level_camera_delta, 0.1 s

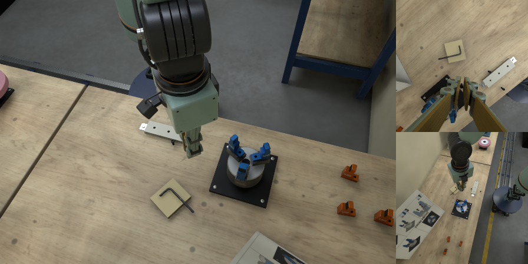R -52 628 352, -1 100 0, -38 0 92, 8. Camera 778, -5 85 53, 100 6 0

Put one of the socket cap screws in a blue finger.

R559485498500510498492
